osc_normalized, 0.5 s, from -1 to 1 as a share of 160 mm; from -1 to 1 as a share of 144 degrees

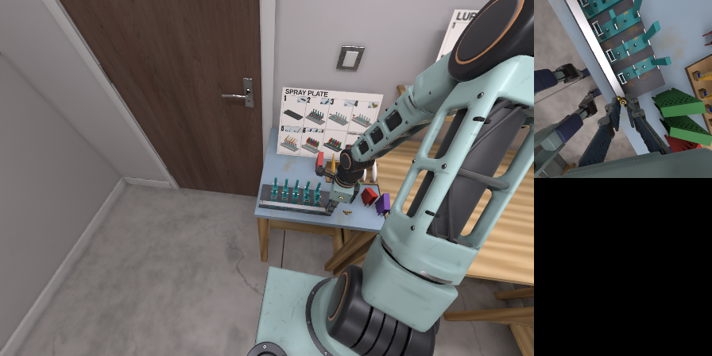R 391 -20 50, 0 0 -100, 99 -13 0, 14. Base. Camera -8 149 741, 57 11 -81, 19 -98 0

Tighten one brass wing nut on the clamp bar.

[0.000, 0.004, -0.003, 0.000, 0.000, -0.425, 0.99, 0.000, 0.000, 0.000]
